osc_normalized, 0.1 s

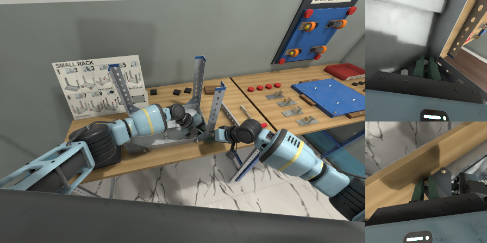R 514 -98 24, 30 52 -80, -26 85 46, 12. L 545 -78 23, -3 -73 -68, 20 -67 71, 12. Base. Head 5 49. Camera 142 5 575, 66 5 -75, 8 -100 0

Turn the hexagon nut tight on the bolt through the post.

[-0.002, 0.006, -0.002, -0.106, -0.035, -0.003, 0.60, 0.000, 0.000, 0.000, 0.000, 0.000, 0.000, 1.00, 0.000, 0.000, 0.000, 0.000, 0.000]
